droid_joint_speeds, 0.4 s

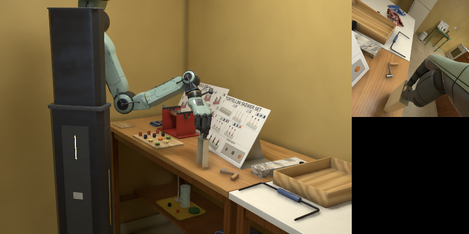R joints 89 16 102 -32 -96 51, -8 -546 1005, 0 -1 -100, -86 -50 0, 0, tips 19 43 148, 22 70 150, 8 53 85, -13 49 75. Torso joints 776. Base. Camera -1865 -844 1523, 95 22 -23, 23 -97 1

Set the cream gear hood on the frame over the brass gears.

[-0.22, -0.14, 0.54, 0.11, -0.24, -0.19, 1.00, 0.000, 0.000, 0.000, 0.000, 0.000, 0.000, 0.000, 0.001, -0.012, 0.000, 0.002, -0.010, 0.000, 0.000, 0.000, 0.000]
